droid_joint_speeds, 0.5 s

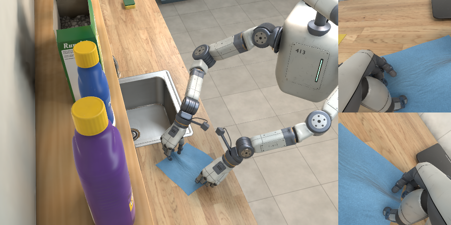R joints 16 58 -31 93 33 -53 46, 469 -357 926, -1 0 -100, 96 -29 -1, 18, tips 15 23 125, 14 69 126, 6 44 74, -10 40 66, -21 39 60. L joints 57 -12 -82 41 48 -32 53, 507 -206 925, -13 -42 -90, -96 29 1, 24, tips 16 -21 125, 15 -77 125, 6 -44 74, -10 -40 66, -21 -39 59. Torso joints 708. Camera 1344 211 2183, -60 -40 -70, -52 86 -5

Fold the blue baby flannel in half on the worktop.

[0.00, 0.00, 0.00, 0.00, 0.00, 0.00, 0.00, 0.96, 0.000, 0.011, 0.002, 0.003, -0.017, 0.002, 0.000, 0.000, 0.000, 0.000, 0.000, 0.000, 0.000, 0.000, 0.000, 0.00, 0.01, 0.00, 0.01, 0.00, -0.01, 0.00, 0.83, 0.001, -0.009, 0.000, 0.000, 0.000, 0.000, 0.000, 0.000, 0.000, 0.000, 0.000, 0.000, 0.000, 0.000, 0.000, 0.000]
